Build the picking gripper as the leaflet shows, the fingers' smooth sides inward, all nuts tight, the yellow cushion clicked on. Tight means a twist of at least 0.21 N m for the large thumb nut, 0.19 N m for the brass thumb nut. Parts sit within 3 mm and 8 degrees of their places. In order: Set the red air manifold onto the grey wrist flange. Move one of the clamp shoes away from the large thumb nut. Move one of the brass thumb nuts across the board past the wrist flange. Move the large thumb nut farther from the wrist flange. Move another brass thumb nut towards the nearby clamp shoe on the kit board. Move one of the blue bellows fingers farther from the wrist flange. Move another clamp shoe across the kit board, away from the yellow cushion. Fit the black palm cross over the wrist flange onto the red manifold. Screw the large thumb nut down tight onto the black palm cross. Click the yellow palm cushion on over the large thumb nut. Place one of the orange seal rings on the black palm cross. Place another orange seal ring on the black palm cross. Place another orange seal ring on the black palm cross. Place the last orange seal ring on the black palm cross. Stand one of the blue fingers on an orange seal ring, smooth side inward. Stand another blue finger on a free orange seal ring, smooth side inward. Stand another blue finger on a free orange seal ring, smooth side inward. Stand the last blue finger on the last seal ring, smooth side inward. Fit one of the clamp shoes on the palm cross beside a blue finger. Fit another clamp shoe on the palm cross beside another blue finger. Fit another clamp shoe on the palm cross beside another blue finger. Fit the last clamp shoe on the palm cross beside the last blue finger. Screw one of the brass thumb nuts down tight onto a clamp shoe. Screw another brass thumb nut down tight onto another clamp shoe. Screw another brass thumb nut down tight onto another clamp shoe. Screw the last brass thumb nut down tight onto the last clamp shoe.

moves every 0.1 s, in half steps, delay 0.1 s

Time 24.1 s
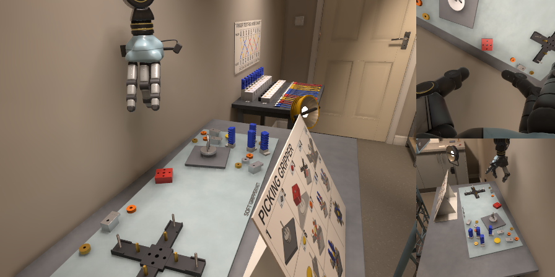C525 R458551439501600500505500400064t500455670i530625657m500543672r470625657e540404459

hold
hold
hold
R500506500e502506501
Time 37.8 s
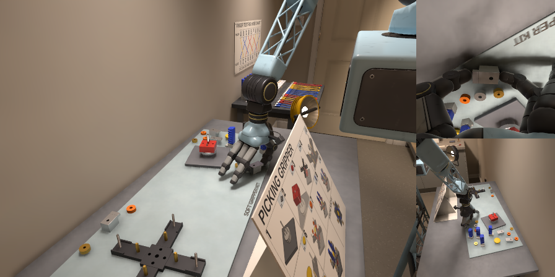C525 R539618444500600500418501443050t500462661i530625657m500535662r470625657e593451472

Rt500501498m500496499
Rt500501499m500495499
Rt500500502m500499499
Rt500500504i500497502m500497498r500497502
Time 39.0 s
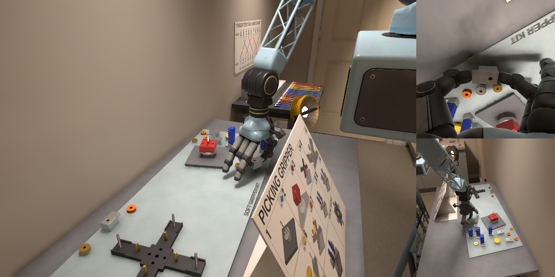C525 R539613444500600500418501443044t500464659i530608669m500531660r470608669e593446471

R450482459498472499500i500493504r500493504e441490497
R430488446500460500500
R418496435500454500500
R415502431500452500500
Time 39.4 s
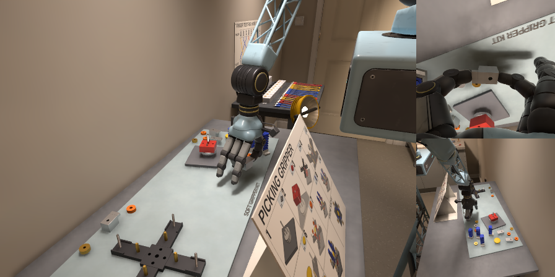C525 R528609435500600500433500426044t500464659i530601673m500531660r470601673e583443470

R426510440500458500500e397516492
R442516454500466500500e424524494
R465522472500480500500
R486530489
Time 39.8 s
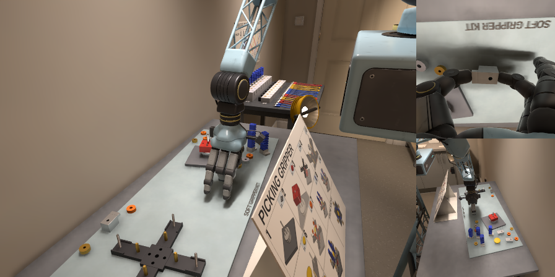C525 R514612424501600500455501410044t500464659i530600674m500531660r470600674e562446469

R497532498499498502500
R501532498
R502522501
hold
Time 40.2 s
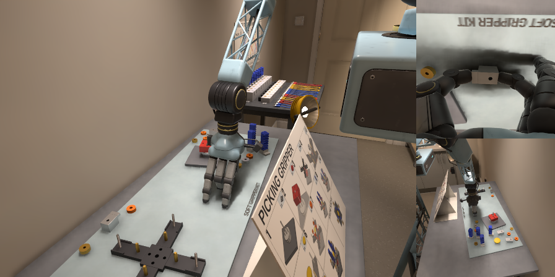C525 R513618424500600500457500410044t500464659i530601674m500531660r470601674e559453470

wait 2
Rt500502499m500497499
R500502500t500501500m500499500
Rt500500501i500500501m500501500r500501500
Rt500499500i500501500r500501500
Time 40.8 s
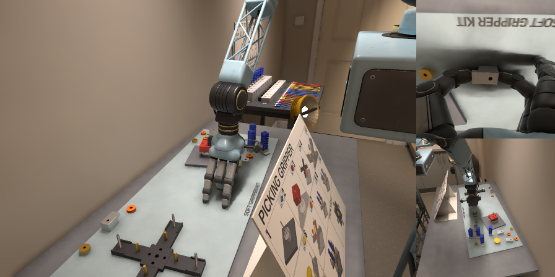C525 R513618424499600499457499410045t500464659i530601674m500532661r470601674e560454470

R501500498t500499501i500499500m500501500r500499500
R501498498t500499502i500502499m500501500r500499500
R500490500t500495507i500501499m500503501
R500478500t500492510i500506496m500507508r500508495
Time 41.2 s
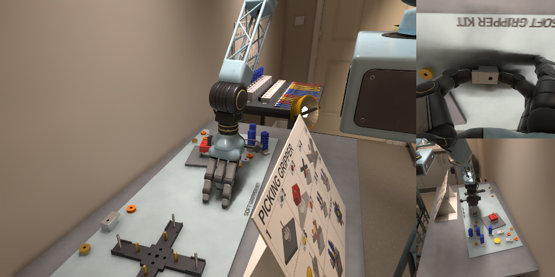C525 R513618424500600499457499410048t500462661i530602673m500533661r470601673e560454470

R500464500t500496506i500514490r500515491
R501456503t500502500i500522484m500498497r500523484e504456489
R496452514t500510490m500492493e505444484
R490448529m500490494e503436479
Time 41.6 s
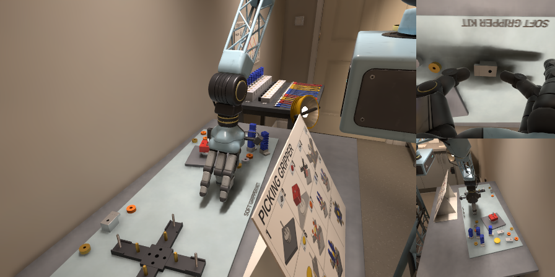C525 R513611424500600500457500410054t500459668i530619661m500536664r470619661e560447468

R480446553501502498500t500505492m500497498e501428475
R471446576t500500496m500497499e504430474
R463450597500504500500e511442478
R461456609500504500500t500499500m500498500e522462487
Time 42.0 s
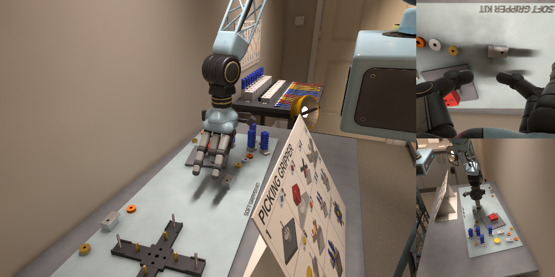C525 R509600436500600501456501410041t500466657i530624657m500530660r470625657e561433464

R458462613500504500500t500502501e531486500
R458470613500504500500e532510510
R457482614e527524516
R458496613502504501500t500502500m500499500e518540520
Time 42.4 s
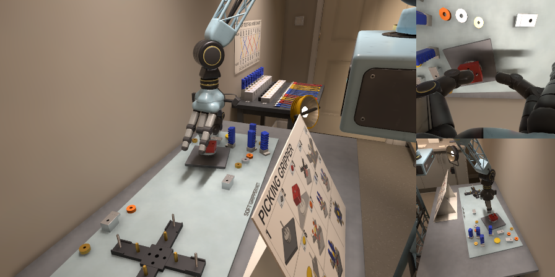C525 R501592459501600500454500411039t500466658i530624657m500529660r470625657e566429463

R460512614503504499500t500503500m500500499e507554523
R458522613503504499500m500501500e496564523
R458534613503504499500m500501500e488574523
R459540611
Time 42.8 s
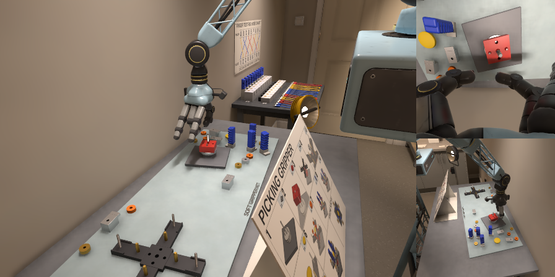C525 R492595482501600500451501413036t500469658i530624657m500529660r470625657e569440468

R463546601502504501500
R468548588
R475548565504502500500
R483544544
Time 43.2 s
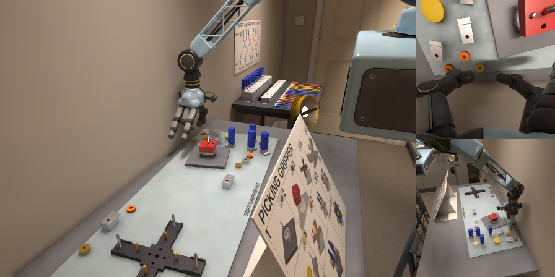C525 R485604502501600499449500414036t500469658i530624657m500529660r470625657e565457472

R490538520
R499530506e496524502
R500518500
hold
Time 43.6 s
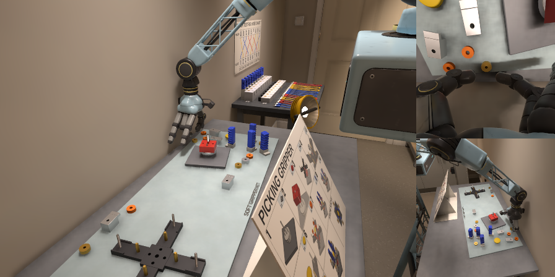C525 R483612506502600501449501414036t500469658i530624657m500529660r470625657e562465473

hold
hold
R501518498499500502500
R502536497
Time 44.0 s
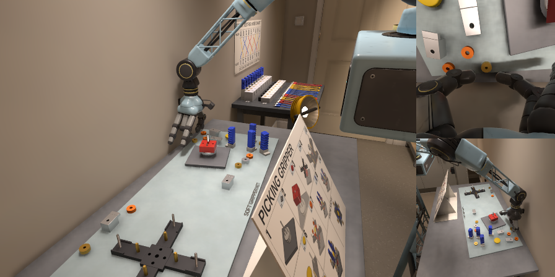C525 R483612506501600501449502414036t500469658i530624657m500529660r470625657e562466473

R502548497499502502500
R501544498499502502500
R501528498499500502500
hold
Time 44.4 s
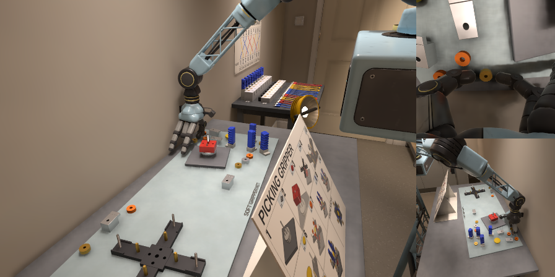C525 R484621506500600500448500414036t500469658i530624657m500529660r470625657e561472473

Rt500501500m500499500
Rt500504500m500496500
hold
Rm500496501
Rt500503501m500496501
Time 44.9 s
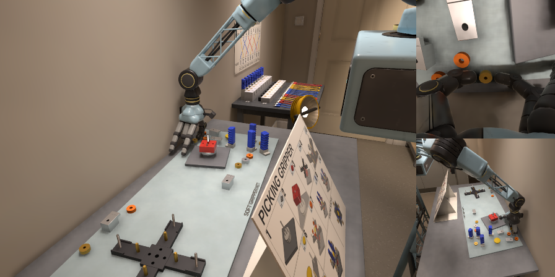C525 R484621506500600500449500414030t500472657i530624657m500526659r470625657e561473473

Rm500496501
Rt500503500m500495500
Rt500503500m500495500
Rt500504500m500495500
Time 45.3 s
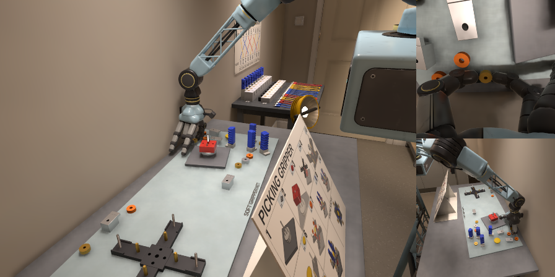C525 R484621506500600500449500414023t500474658i530624657m500521660r470625657e561473473

Rt500499500m500499500
Rt500500499i500497503m500497498r500496503
Ri500495505r500493506
R500498500t500502500i500493506m500497499r500493506
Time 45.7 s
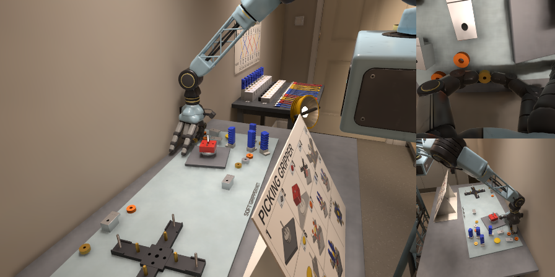C525 R483621505500600500449500414020t500475657i530623658m500519659r470622659e561473473

R500484500t500502500i500492506r500492506
R500466500r500493505e509478501
R500452500t500502499i500493505m500497499r500494504e514466499
R500448496i500493505r500494504e517462499
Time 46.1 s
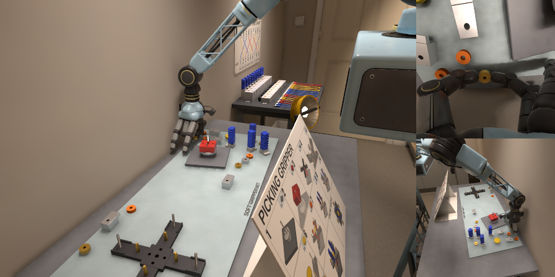C525 R483617505500600500449500414020t500475658i530615665m500519660r470613666e562470473

R498454476500494500500
R494466448500488500500
R481478419500480500500
R466486401498474499500e472466488
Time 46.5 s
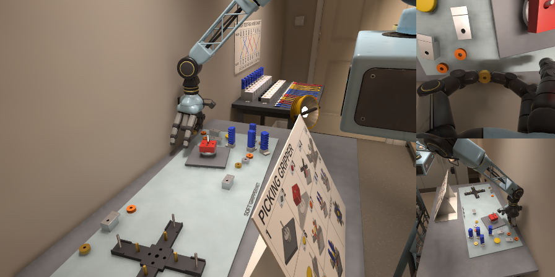C525 R483609499499600501454500411020t500476657i530609669m500519660r470609669e564462473

R459494389498470499500e459478487
R459500389498470499500e457482486
R459508389500472500500e451490485
R459514389500472500500e446498484
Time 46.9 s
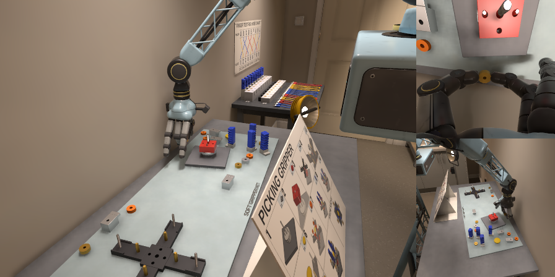C525 R475608477500600500473500404020t500476657i530609669m500519660r470609669e556456470

R460520388498470499500e439506482
R461522393498472499500e441506481
R467528411498476499500e445518483
R478530436499482502500e461518488
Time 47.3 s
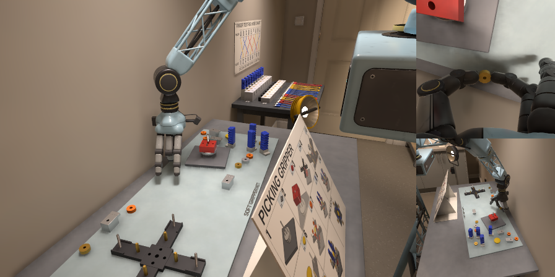C525 R467612455500600500493500400020t500476657i530609669m500519660r470609669e544456466

R488532465e474524494
R497534489e487526499
R498532499e490528501
R500526500500500500500e495522501
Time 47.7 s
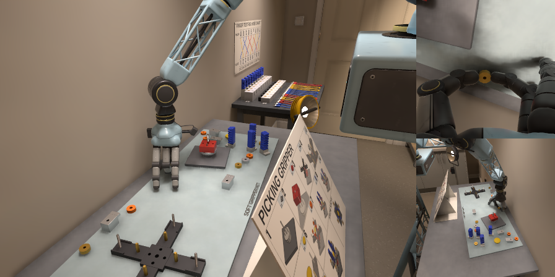C525 R464619448500600500498500400020t500476657i530609669m500519660r470609669e537460464

R502516501
hold
R501510498
hold
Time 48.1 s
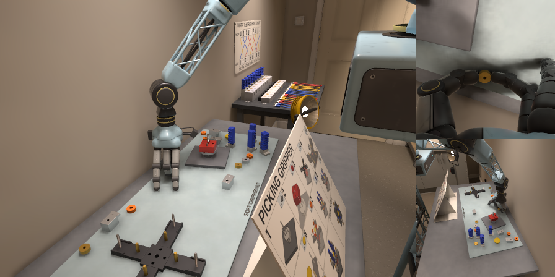C525 R464620449500600497499497400020t500476657i530611668m500519660r470610668e538464465

Rt500502500
Rt500501500i500499500m500499500r500499500
R501506498t500499500i500501500m500501500r500501500
Ri500501500r500501500
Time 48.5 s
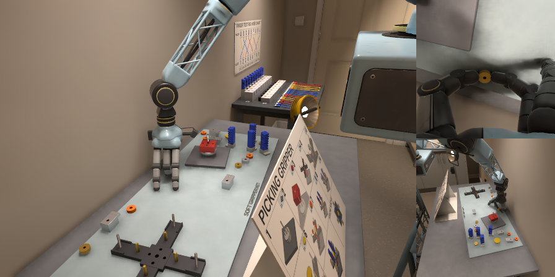C525 R464621448499600496499496400020t500476658i530610668m500519660r470610668e539464466

Rt500498500m500501500
R499504497i500498501m500501500r500500499
R499500497t500497500m500503500r500498501
R501486498t500494500i500502498m500508500r500503497
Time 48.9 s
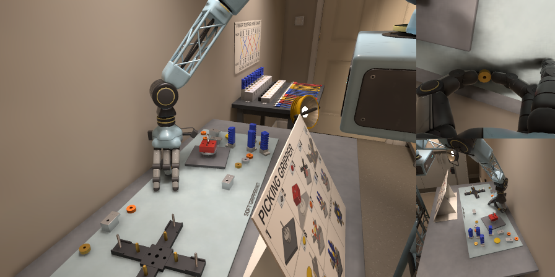C525 R464620448499600497499497400023t500474658i530612667m500521660r470611667e538464465

R503468499i500506496r500509493
R513450501504496500500t500497500i500511491r500512491
R527438505503492499500t500501500i500509493m500500499r500508494e528446500
R550436509503486499500t500499501i500505496m500502500r500505496e552438506
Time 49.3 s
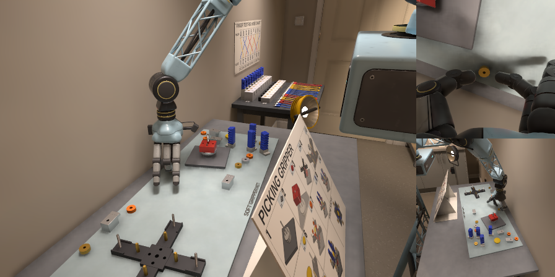C525 R466613448499600500501500400035t500469657i530620661m500528660r470621660e539458464

R572436513503480499500t500498500
R591438515502474501500t500498500i500503497r500502498
R603444515500472500500i500503497e590432505
R611456517501470498500m500501500e593444504
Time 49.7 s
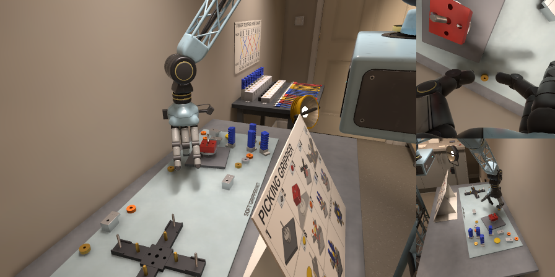C525 R481600451499600501516502401038t500468658i530622660m500529660r470624657e551443465

R611470517501470498500i500504496
R609484516500470500500
R609496516500470500500e582472500
R609512516501470498500e575488503
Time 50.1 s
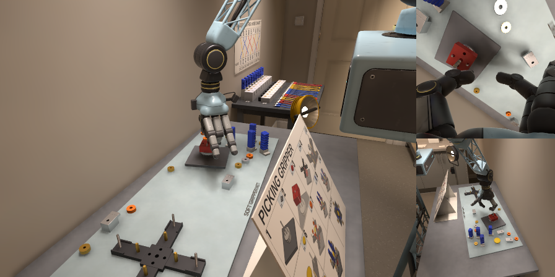C525 R504595454498600502537502407039t500468657i530622660m500530660r470624657e569432465

R607526515501470498500e567498505
R597538513501474498500e556512508
R585546513502478501500
R562550509502484501500
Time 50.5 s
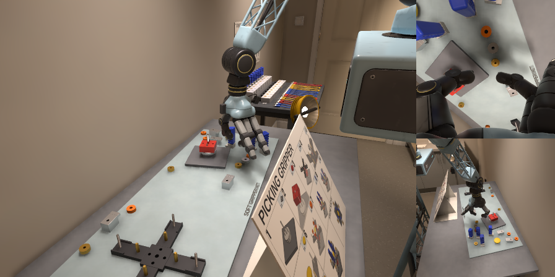C525 R525600457498600502555503416039t500468657i530622660m500530660r470624657e583432466

R544550505501488498500
R520544502e507540516
R506536501
R500522500
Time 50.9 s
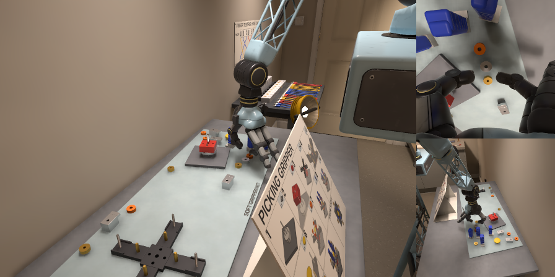C525 R533610458498600502561503421039t500468657i530622660m500530660r470624657e588439469

hold
R498500499
hold
R500502500
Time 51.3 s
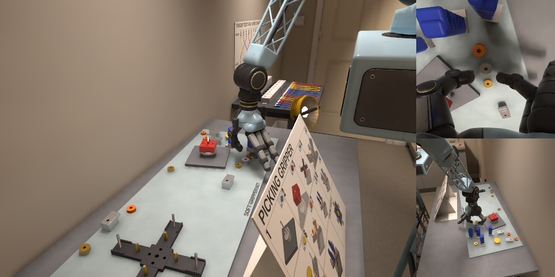C525 R533612458498600503561503421039t500468657i530622660m500530660r470624657e588442470

R500518500498500499500
R501534498
R498544499497500498500e495542513
R498542499497500498500t500502501i500503497m500498500e493542512
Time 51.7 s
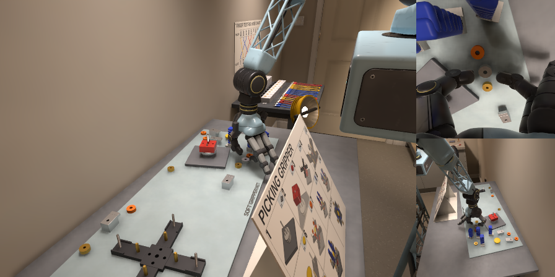C525 R533617458499600502561502420039t500468657i530622660m500530660r470624657e587445471

R500528500t500505501m500495500e491526507
Rt500505500m500495500e496510502
R500502500t500504500m500496501
Rt500503500m500496501
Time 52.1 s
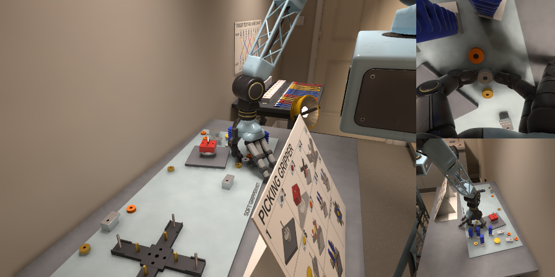C525 R533621458500600500561500421030t500472658i530621661m500525660r470624657e586450472

Rm500496500
Rt500503500m500496500
Rt500503500m500496500
Rt500499500m500499500r500500501
Rt500500499i500501499m500498499r500496503
R500500500i500498501r500493506
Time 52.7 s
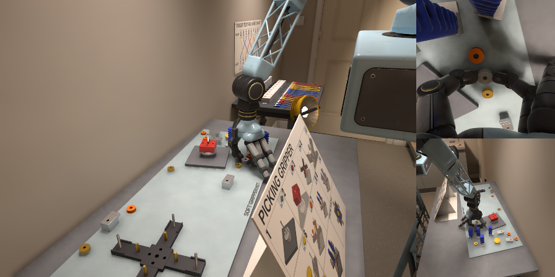C525 R532621458500600500561500420024t500474658i530621661m500521660r470625657e586450472

R500490500t500502499i500497502m500497499r500492506
R500478500t500502500i500498501r500493505
R500470500i500501499r500493505
R502470497499504502500r500495504
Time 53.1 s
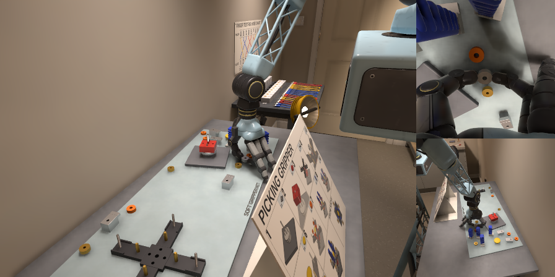C525 R532619458500600500561500420024t500474657i530613667m500521659r470616663e586448472

R511476478499524502500i500504497r500496503e528488496
R519484456498548499500r500495503e550510502
R525494443498562499500e564530506
R527504439500566500500e570546507
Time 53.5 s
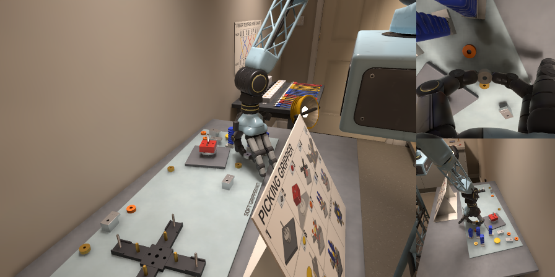C525 R534614454500600500547500412024t500474658i530612668m500521659r470610668e591446471

R523514453500552500500
R513524475500528500500
R501532494
R498532499
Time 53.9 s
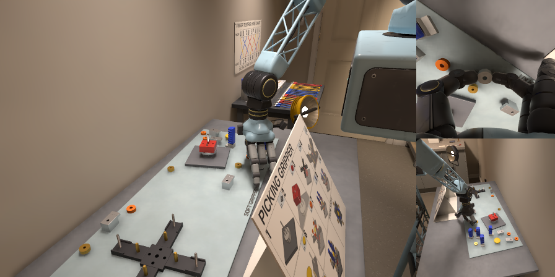C525 R539616445500600500513500401023t500474658i530612667m500521659r470608669e601455472

R500524500
hold
R501510498
hold
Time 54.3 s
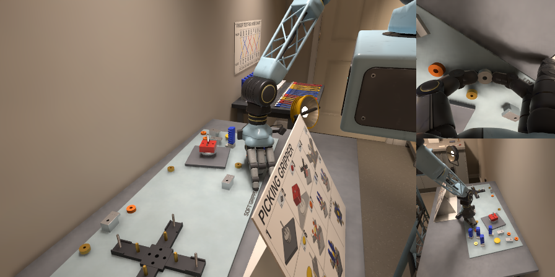C525 R539620445499600498512498401023t500474658i530612667m500521659r470610667e601458473

hold
Ri500501499m500498500r500499501
R501504498t500501500i500501500m500499500r500501500
Rt500499500m500501500r500501500
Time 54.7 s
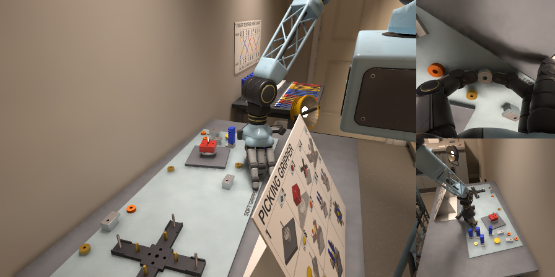C525 R538621445499600497512497401024t500474658i530612668m500521660r470610667e601457473

Ri500501499r500499500
Rt500498500i500500501m500501500r500499500
R502500497t500498500i500501500m500501500
R501490498t500495500m500505500e507500500
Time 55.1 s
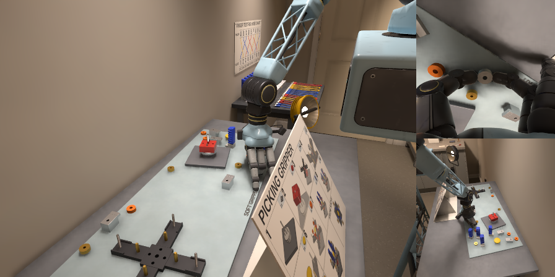C525 R538621445499600498512498401026t500473658i530613667m500522660r470611666e600458473

R501478498t500494500i500506495m500507500r500506497e507488497
R500468500t500496500i500509493r500508495e506474494
R496464502503498499500t500501500i500509492m500501500r500508494
R473466510503494499500t500501500i500506494m500501500r500508494
